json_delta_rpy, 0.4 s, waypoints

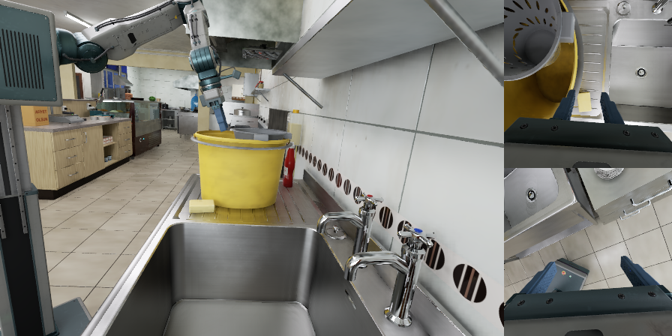R 724 -247 1083, 9 26 -96, 44 -88 -19, 110. L 490 505 1208, 18 28 -94, 69 -72 -8, 42. Camera 1144 -74 1283, -65 73 -24, 73 68 7

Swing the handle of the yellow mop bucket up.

{"right": {"position": {"x": 0.4, "y": -0.1, "z": -0.1}, "rotation": {"roll": 0.1, "pitch": 0.0, "yaw": 0.0}}, "left": {"position": {"x": 30.0, "y": 34.1, "z": 5.0}, "rotation": {"roll": 15.1, "pitch": 11.4, "yaw": 1.8}}}
